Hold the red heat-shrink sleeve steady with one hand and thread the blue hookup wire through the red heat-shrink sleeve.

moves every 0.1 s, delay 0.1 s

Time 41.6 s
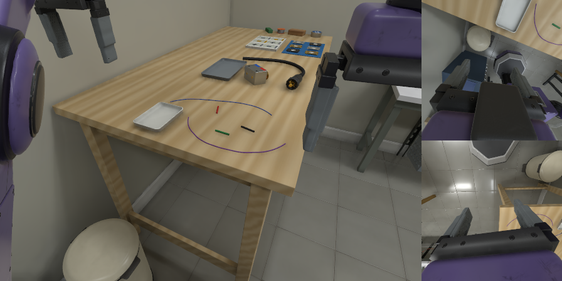C538 R541539295500600500405500530094e593517238 L443533359500600500595500470094e459515285

hold
R500498500 L500498500
R500494500e500494500 L500494500e500494500
R500488500e500488500 L500488500e500488500
R500481500e501481500 L500481500e501480500
R500476499e500477500 L500475499e499477500
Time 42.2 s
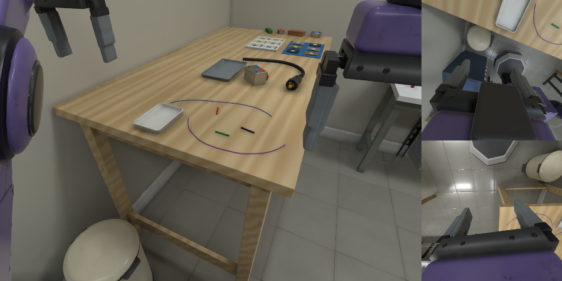C538 R541538295500600500405500530094e593517238 L443533359500600500595500470094e459515285

R500470500e497473499 L500470500e495475501
R500470500e497473499 L500470500e495475501
R500472500e498474499 L500473500e498475501
R500475500e500475500 L500475500e500476500
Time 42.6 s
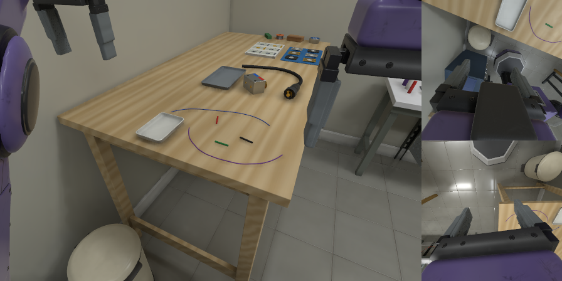C538 R541537296500600500405500530094e592516238 L443532359500600500595500470094e457515285

R500476500e500475500 L501475500e500476500
R500475500e500476500 L500475500e499476500
R500476500e501476500 L500476500e501476500
R500476500e500476500 L500476500e500476500
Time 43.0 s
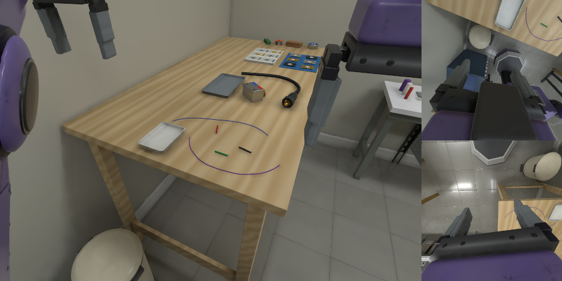C538 R541537296500600500405500530094e592516238 L443532359500600500595500470094e457515285

R500476500e500476500 L500476500e500476500
R500477500e501476500 L500476500e501476500
R500475499e500476500 L500475500e500475500
R500476499e501475500 L500476500e501475500
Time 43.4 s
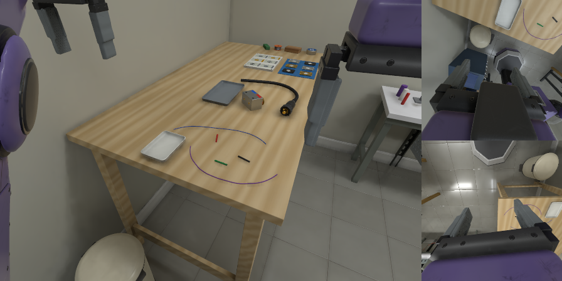C538 R541537296500600500405500530094e592516238 L443532359500600500595500470094e457515285

R500475500e500475500 L500475500e500475499
R500475500e500475500 L500475500e500475500
R500475500e500475500 L500475500e500475500
R500476500e501476500 L500476500e501475500
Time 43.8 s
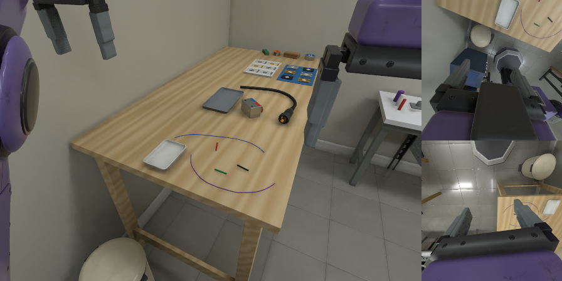C538 R541537295500600500405500530094e592516238 L443532359500600500595500470094e457515285

R500480500e503477501 L500480500e505475498
R500485500e504482501 L500485500e506479498
hold
hold
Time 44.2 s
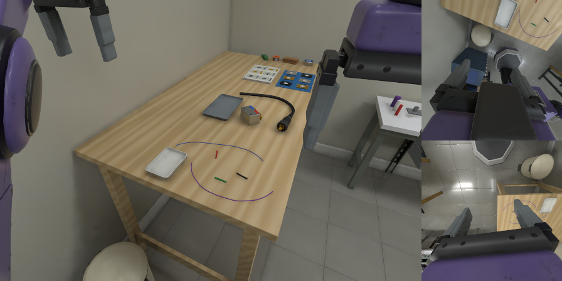C538 R541538295500600500405500530094e593517238 L443533359500600500595500470094e459515285

hold
hold
hold
L500499499
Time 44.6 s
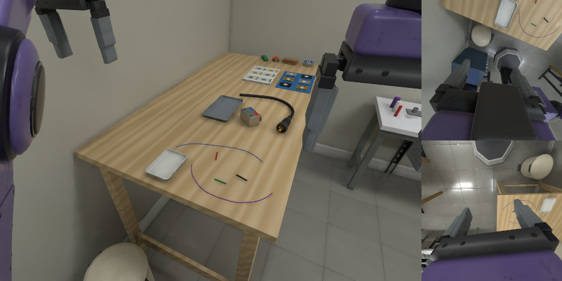C538 R541539295500600500405500530094e593517238 L443534359500600500595500470094e459515285

R500499500500501500500 L501499500500500500460
R500499500500512500500 L503503501500500500460
R500500500500526500500 L506508504501500500460
R500500500500542500500 L511516508501499500464
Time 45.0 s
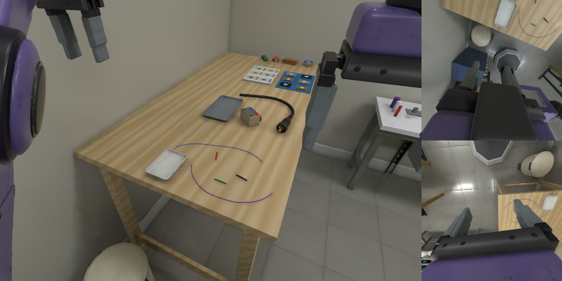C538 R541539295500600500407500538094e593517238 L444534359500600500595500470039e459515285

R501500500500552500500 L517523511501499500500
R501500500500553500500 L521528513502498500500
R500500500500547500460 L522530515
R502504503500534500460 L522530515502498499500
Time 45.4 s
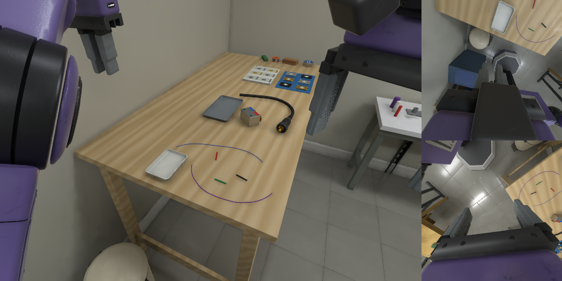C538 R541539296500600500447500585094e593517238 L450543363500600502596501472018e465517285

R504509506500521500460 L522530515502498499500
R509519513500516500460 L522530515503498499500e515507501
R513527519500517500464 L523530515e509504500
R516533524500519500500 L523530514502499499500e504501500
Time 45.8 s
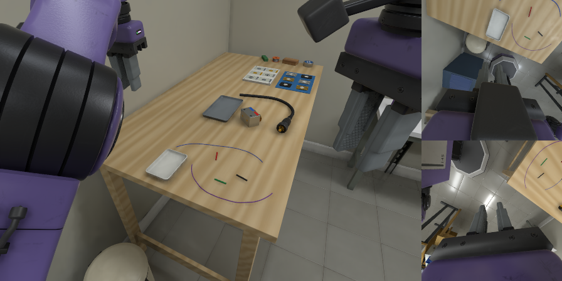C538 R543543299500600500474500597018e594518239 L458554369501600505597500474018e472520286

R517535525501520500500 L523530514502499499500e501501501
R517535525501521500500 L521530515503498499500e499501502
R516535525500522500500 L522530515503498500500e497501503
R516535525500522500500 L522529515503498500500e496502505
